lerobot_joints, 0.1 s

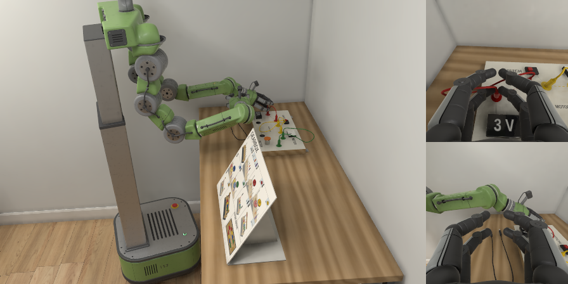R joints 25 -13 39 86 132 -130 68, 471 -112 210, 24 96 -17, 97 -24 0, 22, tips 18 -19 146, 18 19 147, -18 19 147, -18 -19 147. L joints -20 -6 47 59 4 -46 111, 690 -2 85, 84 -21 -50, -24 -97 0, 3, tips 19 10 146, 18 -9 147, -18 -10 147, -18 10 146. Torso joints 683. Base. Camera -102 -1689 980, 23 83 -51, 95 -30 -5
{"right_j1.pos": 24.9, "right_j2.pos": -12.8, "right_j3.pos": 38.8, "right_j4.pos": 86.5, "right_j5.pos": 132.1, "right_j6.pos": -130.4, "right_j7.pos": 68.0, "right_grip.pos": 18, "right_thumb_x.pos": 18.4, "right_thumb_y.pos": -19.0, "right_thumb_z.pos": 146.4, "right_index_x.pos": 18.4, "right_index_y.pos": 19.4, "right_index_z.pos": 147.0, "right_middle_x.pos": -18.4, "right_middle_y.pos": 19.2, "right_middle_z.pos": 146.8, "right_ring_x.pos": -18.4, "right_ring_y.pos": -18.9, "right_ring_z.pos": 146.5, "left_j1.pos": -20.1, "left_j2.pos": -6.4, "left_j3.pos": 46.9, "left_j4.pos": 58.5, "left_j5.pos": 3.8, "left_j6.pos": -45.8, "left_j7.pos": 111.4, "left_grip.pos": 2, "left_thumb_x.pos": 18.7, "left_thumb_y.pos": 9.7, "left_thumb_z.pos": 146.4, "left_index_x.pos": 18.4, "left_index_y.pos": -9.1, "left_index_z.pos": 146.6, "left_middle_x.pos": -18.4, "left_middle_y.pos": -9.7, "left_middle_z.pos": 146.7, "left_ring_x.pos": -18.4, "left_ring_y.pos": 9.8, "left_ring_z.pos": 146.2, "t1.pos": 683.1, "forward.pos": 0.0, "left.pos": 0.0, "turn_left.pos": 0.0}

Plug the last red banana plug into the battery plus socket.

{"right_j1.pos": 24.8, "right_j2.pos": -12.6, "right_j3.pos": 38.7, "right_j4.pos": 86.3, "right_j5.pos": 132.0, "right_j6.pos": -130.3, "right_j7.pos": 68.0, "right_grip.pos": 18, "right_thumb_x.pos": 18.4, "right_thumb_y.pos": -19.8, "right_thumb_z.pos": 146.3, "right_index_x.pos": 18.4, "right_index_y.pos": 19.5, "right_index_z.pos": 147.0, "right_middle_x.pos": -18.4, "right_middle_y.pos": 19.1, "right_middle_z.pos": 146.9, "right_ring_x.pos": -18.4, "right_ring_y.pos": -18.3, "right_ring_z.pos": 146.4, "left_j1.pos": -20.0, "left_j2.pos": -6.1, "left_j3.pos": 46.1, "left_j4.pos": 57.7, "left_j5.pos": 3.7, "left_j6.pos": -45.4, "left_j7.pos": 111.3, "left_grip.pos": 3, "left_thumb_x.pos": 18.7, "left_thumb_y.pos": 9.1, "left_thumb_z.pos": 146.7, "left_index_x.pos": 18.4, "left_index_y.pos": -9.4, "left_index_z.pos": 146.7, "left_middle_x.pos": -18.4, "left_middle_y.pos": -6.6, "left_middle_z.pos": 146.4, "left_ring_x.pos": -18.4, "left_ring_y.pos": 6.6, "left_ring_z.pos": 146.0, "t1.pos": 682.6, "forward.pos": 0.2, "left.pos": 0.0, "turn_left.pos": 0.0}
